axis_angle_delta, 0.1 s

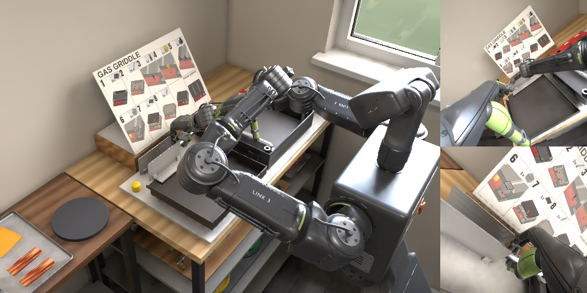R 721 -68 934, 16 -11 -98, 99 -1 16, 17, tips 15 31 124, 23 63 125, 6 63 125, -9 40 58, -21 40 53. L 427 19 1186, 0 0 -100, -100 0 0, 96, tips 15 12 123, 21 -106 124, 4 -106 125, -13 -107 122, -28 -104 102. Base. Camera -95 836 1929, 44 -63 -64, -80 -59 2

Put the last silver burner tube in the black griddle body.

right position: 0.0 -0.1 3.5; rotation: 0.01 -0.99 -0.15 0.1; gripper: 0.2; thumb: 0.2 1.5 -0.5; index: -0.1 -0.7 -0.3; middle: 0.0 -0.7 -0.3; ring: -0.1 0.1 -0.1; little: 0.0 0.0 -0.1
left position: 0.0 0.0 0.0
base: 0.0 0.0 0.0
